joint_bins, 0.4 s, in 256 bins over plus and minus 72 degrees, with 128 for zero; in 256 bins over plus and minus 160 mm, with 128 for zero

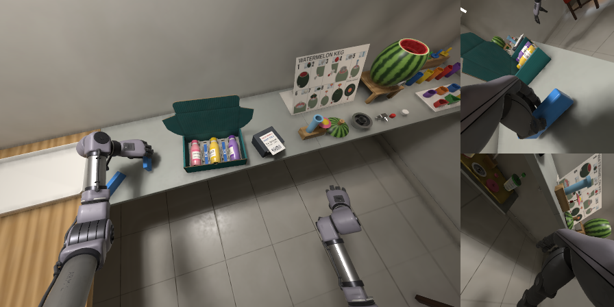R joints -23 26 102 -13 -49 14, 352 -491 740, -5 -49 -87, 100 -3 -4, 96, tips 15 -12 123, 26 105 124, 5 106 125, -16 106 122, -40 102 103. L joints 29 29 69 62 -87 -92, 563 410 820, 24 4 -97, -19 98 0, 15, tips 15 -32 124, 22 -62 125, 5 -62 125, -12 -61 122, -30 -58 109. Torso joints 451. Base. Camera 222 -1 1543, 44 0 -90, -1 -100 0

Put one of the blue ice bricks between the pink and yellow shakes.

128 128 128 128 128 128 255 128 128 128 128 128 128 128 128 128 128 128 128 128 128 128 128 131 138 131 123 136 1 128 128 128 128 128 128 128 128 128 128 128 128 128 128 128 128 128 128 128
